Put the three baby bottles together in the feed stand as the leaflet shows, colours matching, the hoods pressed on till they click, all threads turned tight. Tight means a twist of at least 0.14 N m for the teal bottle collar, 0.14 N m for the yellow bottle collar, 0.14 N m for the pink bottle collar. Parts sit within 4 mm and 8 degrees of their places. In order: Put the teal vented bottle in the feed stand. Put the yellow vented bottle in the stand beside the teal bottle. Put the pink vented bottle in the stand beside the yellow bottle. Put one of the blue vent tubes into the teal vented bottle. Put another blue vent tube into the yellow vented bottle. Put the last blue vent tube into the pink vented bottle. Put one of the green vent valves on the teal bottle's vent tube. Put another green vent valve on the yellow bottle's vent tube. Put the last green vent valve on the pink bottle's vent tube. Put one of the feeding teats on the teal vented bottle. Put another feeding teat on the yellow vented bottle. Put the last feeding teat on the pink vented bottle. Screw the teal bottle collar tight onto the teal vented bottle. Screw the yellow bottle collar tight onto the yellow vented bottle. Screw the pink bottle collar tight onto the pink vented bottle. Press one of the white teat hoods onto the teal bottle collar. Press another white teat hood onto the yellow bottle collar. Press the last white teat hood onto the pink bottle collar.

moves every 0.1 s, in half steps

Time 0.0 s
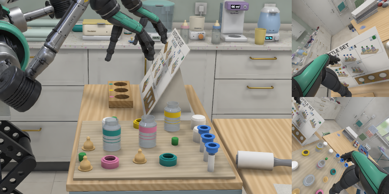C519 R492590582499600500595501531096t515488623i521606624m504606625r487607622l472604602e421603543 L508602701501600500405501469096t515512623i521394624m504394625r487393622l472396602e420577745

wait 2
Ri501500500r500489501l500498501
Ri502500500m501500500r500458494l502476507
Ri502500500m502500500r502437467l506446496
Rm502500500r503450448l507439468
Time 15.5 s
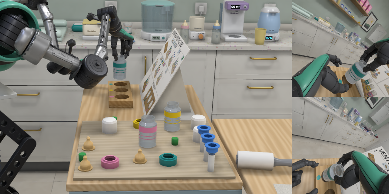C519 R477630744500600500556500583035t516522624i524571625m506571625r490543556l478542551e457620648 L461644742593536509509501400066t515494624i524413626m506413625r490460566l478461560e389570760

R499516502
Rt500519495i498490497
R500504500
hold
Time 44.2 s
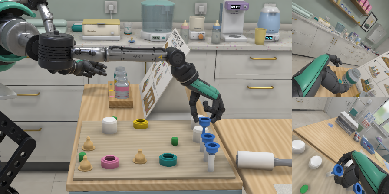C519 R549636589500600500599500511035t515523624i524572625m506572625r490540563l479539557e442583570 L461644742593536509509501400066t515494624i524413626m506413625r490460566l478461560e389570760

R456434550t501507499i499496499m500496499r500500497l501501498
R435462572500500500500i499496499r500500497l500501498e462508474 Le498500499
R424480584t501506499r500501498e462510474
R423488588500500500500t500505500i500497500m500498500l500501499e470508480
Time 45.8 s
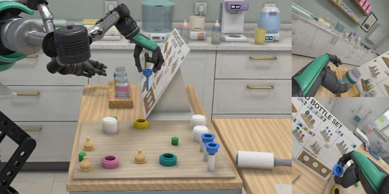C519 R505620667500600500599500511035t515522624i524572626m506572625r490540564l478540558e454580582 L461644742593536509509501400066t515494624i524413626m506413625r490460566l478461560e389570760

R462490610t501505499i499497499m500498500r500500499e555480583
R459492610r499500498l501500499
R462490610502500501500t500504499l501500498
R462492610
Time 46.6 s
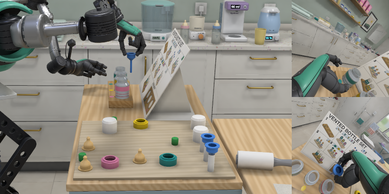C519 R489617712500600500599500511033t515523624i524572625m506571625r490541560l478541555e469574624 L461644742593536509509501400066t515494624i524413626m506413625r490460566l478461560e389570760

R461492611t500506499m500498500l500501498
R462498610t500504499i499497500l500500499
R463508605t500503500m500499500l501500500
R465522597t500502500i500498500r500500502l501499502
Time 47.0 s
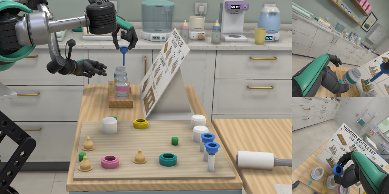C519 R481617735500600500599500511034t515523624i523572625m506571625r490542558l478541553e466573647 L461644742593536509509501400066t515494624i524413626m506413625r490460566l478461560e389570760

R478548560r500499503e483516556
R493570522r500499503l500499502e495524521
R503564499t500502500i500499500m500499500r500499502l500500502
R502542497m499500500r500500502l500500502
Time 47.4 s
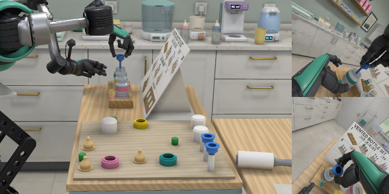C519 R478628743500600500599500511035t515522625i524572625m506571625r490541562l479540556e464577655 L460645742593536508509500400066t515494624i524413626m506413625r490460566l478461560e389570760

R501520498r500500502
R500512500
R500506500m501500500l501500501
Rm501499500r500500501
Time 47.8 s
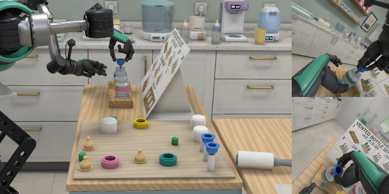C519 R479632743500600500599500511035t515522625i524572626m506571625r490541564l479540557e465579655 L460644742593536508509501400066t515494624i524413626m506413625r490460566l478461560e389570760

hold
hold
R498500499
hold
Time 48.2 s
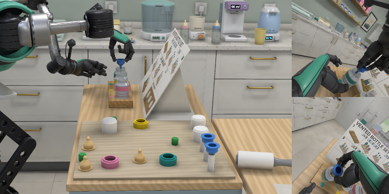C519 R479632743500600500599500511035t515522625i524572626m506571626r490541564l479540558e465579655 L461644742593536508509501400066t515494624i524413626m506413625r490460566l478461560e389570760

R498506496507500500500
R499510494512500501500
R499518494509500501500
R499520497
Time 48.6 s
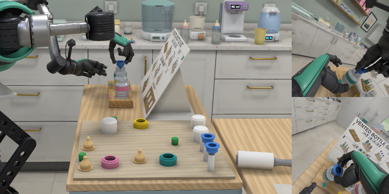C519 R478634742500600506599500511035t515522625i524572626m507571626r490541564l479540558e466581652 L461644742593536508509501400066t515494624i524413626m506413625r490460566l478461560e389570760

R498524499
R499522502
R499518502
R500510500
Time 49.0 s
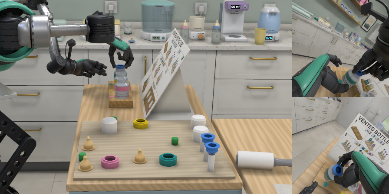C519 R478639743500600506599500511035t515522625i524572626m507571626r490541564l479540558e466583652 L461644742593536508509501400066t515494624i524413626m506413625r490460566l478461560e389570760

hold
R498502499
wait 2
Rt501501500i500499500
R500502500t500501500m500499500
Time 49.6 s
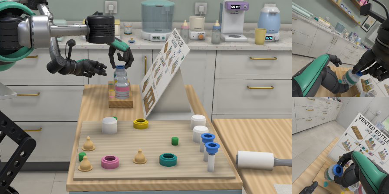C519 R478639742500600506599499511035t515522625i524572626m507571626r490541564l479540558e466583652 L461644742593536508509501400066t515494624i524413626m506413625r490460566l478461560e389570760

Rt500499500i500501500m500501500
Rt500499500m500502500
Rt500498500i500503500m500503500
Rt500497500i500503500m500503500
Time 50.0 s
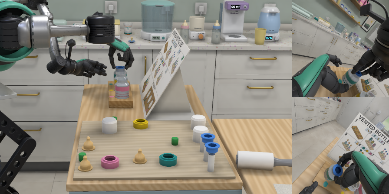C519 R478639742500600506599500511038t515520625i524574626m507573626r490541564l479540558e466583652 L461644742593536508509501400066t515494624i524413626m506413625r490460566l478461560e389570760

R501496498
R502478494t500493500i500506500m500506500l500500501
R504458483t500489500i500511500m500511500r500500501e505476482
R511452455i500509500m500509500l500499501e513472453
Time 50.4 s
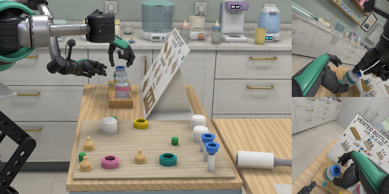C519 R479635741500600506599500511052t515513625i524581626m507580626r490541565l479540559e466581650 L461644742593536508509501400066t515494624i524413626m506413625r490460566l478461560e389570760

R521458420500502500500r500499501e517476425
R526474397500504500500
R531484390498504499500i499500500r500500501
R529496389497504501500
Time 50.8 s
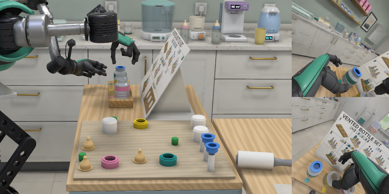C519 R484629722501600506600499509063t515508625i524586626m507585626r490540566l479539559e469578632 L461644742593536508509501400066t515494624i524413626m506413625r490460566l478461560e389570760

R528500391
R528502391497502501500e487500395
R531502390497504501500e479500396
R529502389e470502395
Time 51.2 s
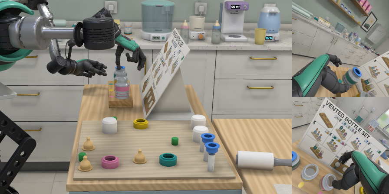C519 R490629700500600505600499507063t515508625i523586626m507585626r490540566l479539559e467579609 L461644742593536508509501400066t515494624i524413626m506413625r490460566l478461560e389570760

R529504389497504501500
R529504389
R531502390
R531502390497504501500
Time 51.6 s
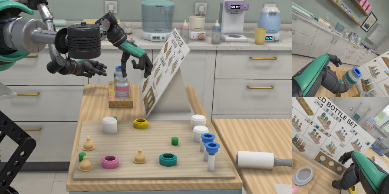C519 R496630676500600504600499505063t515508625i523586626m507585626r490540566l479539559e458581588 L461644742593536508509501400066t515494624i524413626m506413625r490460566l478461560e389570760

R532502392
R536502394500504500500
R539504393500504500500
R540504394
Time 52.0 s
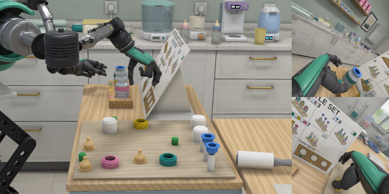C519 R503631654500600504600500502063t515508625i523586626m507585626r490540566l479539559e444583572 L461644742593536508509501400066t515494624i524413626m506413625r490460566l478461560e389570760

R545502395497504501500e444508455
R546502396e451510465
R550502398498504499500e457508471
R551500399498504499500e464506478
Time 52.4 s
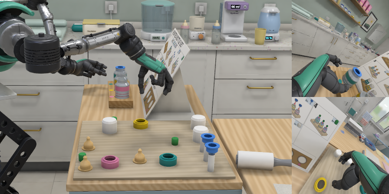C519 R513631632500600503600500500063t515508625i523586626m507585626r490540566l479539559e433584565 L461644742593536509509501400066t515494624i524413626m506413625r490460566l478461560e389570760

R553502401e474504485
R555504402497504501500e484504492
R560502405e492502497
R561502406498504499500
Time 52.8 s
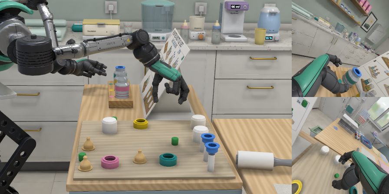C519 R524632612500600502600500498063t515508625i523586626m507585626r490540566l479539559e429585563 L460644742593536508509501400066t515494624i524413626m506413625r490460566l478461560e389570760

R561502406
R561502406498504499500
R561504403
R561506406498504499500
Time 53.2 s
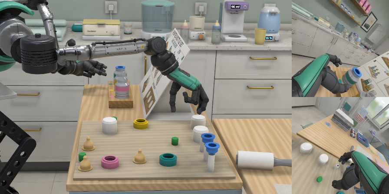C519 R537633592499600501600501496063t515508625i523586626m507585626r490540566l479539559e432584564 L460644742593536509509501400066t515494624i524413626m506413625r490460566l478461560e389570760

R560510408
R553516422498502499500
R543520437498502499500
R526520462
